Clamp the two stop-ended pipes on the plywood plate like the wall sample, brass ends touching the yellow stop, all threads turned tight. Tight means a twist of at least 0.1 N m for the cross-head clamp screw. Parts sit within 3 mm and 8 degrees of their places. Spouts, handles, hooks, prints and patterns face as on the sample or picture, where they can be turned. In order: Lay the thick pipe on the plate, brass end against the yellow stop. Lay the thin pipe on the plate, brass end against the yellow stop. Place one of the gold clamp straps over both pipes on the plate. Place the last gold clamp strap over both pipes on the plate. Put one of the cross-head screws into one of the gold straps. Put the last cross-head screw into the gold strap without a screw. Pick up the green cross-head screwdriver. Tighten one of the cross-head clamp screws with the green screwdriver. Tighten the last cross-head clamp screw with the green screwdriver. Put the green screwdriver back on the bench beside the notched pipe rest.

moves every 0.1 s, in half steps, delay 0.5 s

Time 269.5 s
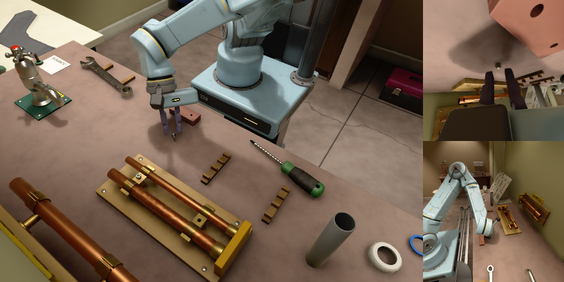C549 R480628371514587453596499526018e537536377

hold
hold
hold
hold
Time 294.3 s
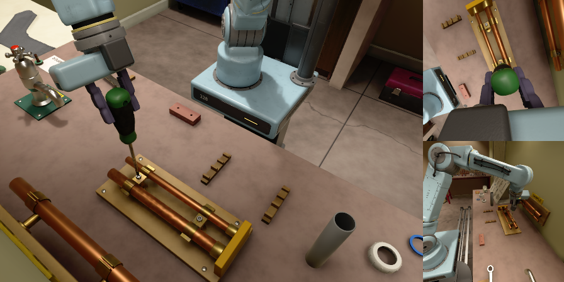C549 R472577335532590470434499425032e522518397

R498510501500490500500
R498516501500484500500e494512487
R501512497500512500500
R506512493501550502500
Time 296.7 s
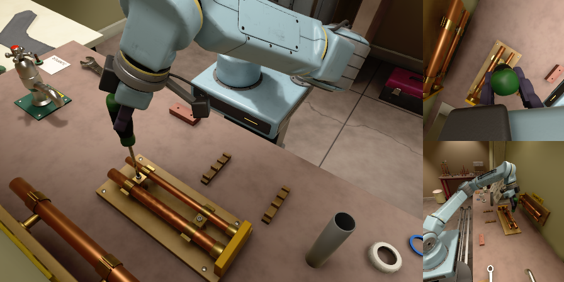C549 R468578329456590503501497600032e554570361

R513492494500402500500
R516496497501394502500e562448540
R516496502499392503500e546430550
R515498504498396501500e524410559
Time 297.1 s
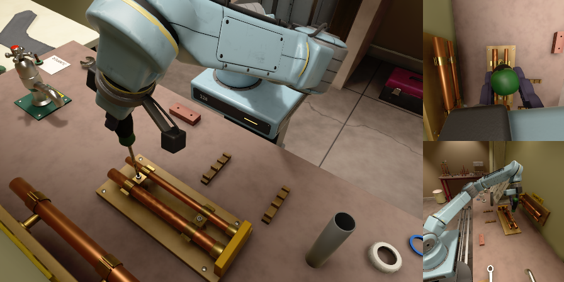C549 R466578330461589522543497590032e546569360

R513498505500398500500e499396566
R512498508500400500500e472390569
R511500510500402500500e448394571
R508500512500400500500e426400570
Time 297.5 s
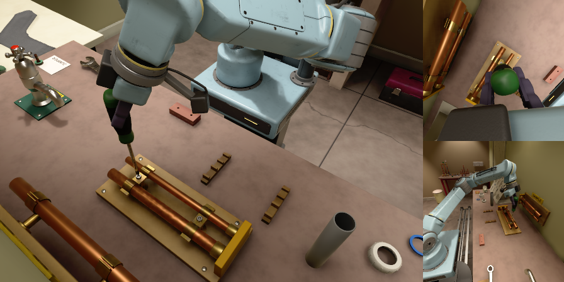C549 R468576329456590493479497598032e558560367

R506498513500400500500e408416565
R504498514500400500500e398436552
R502500514500398500500e396458537
R498500514498394501500e397480520
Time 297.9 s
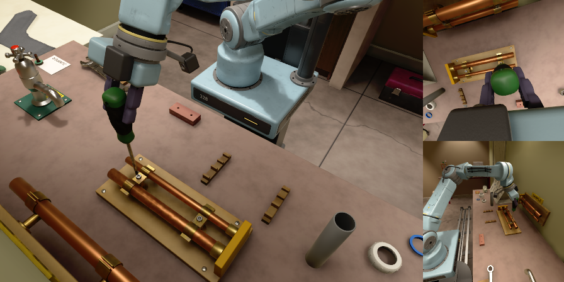C549 R471576330474590465416497554032e559539381

R496502515500396500500e405498503
R492502512500406500500e421512489
R491502509499422498500e443522480
R495502504499450498500e466518482
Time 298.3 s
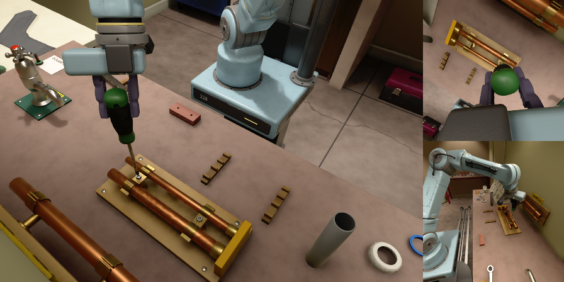C549 R473577333507590458402498481032e540520394

R498502501500480500500
hold
R500502500500500500500
hold
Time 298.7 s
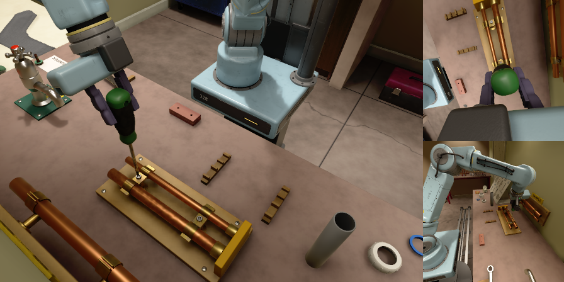C549 R472577336535590474443499418032e520519396

R499504503500494500500
R497514503500482500500
R500514500500498500500
R505508496500536500500
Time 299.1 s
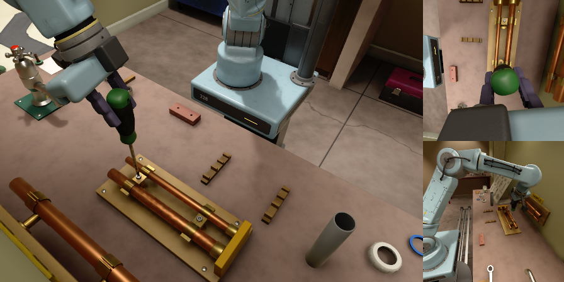C549 R471577336540590483463499407032e515521394

R508506492500570500500
R508506488502592499500
R507506486503602501500
R506508484503604501500
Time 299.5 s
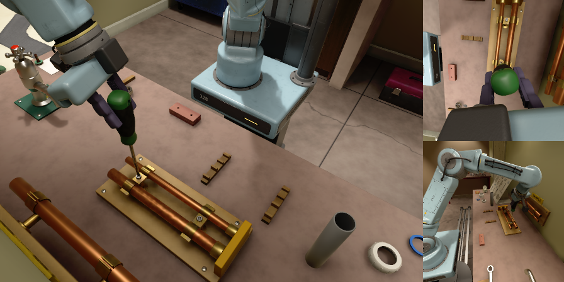C549 R471579337541590486469499405032e514522393

R502508484503606501500
R497506484502604499500
R495506485502602499500e601586437
R494506487503600501500e589604430
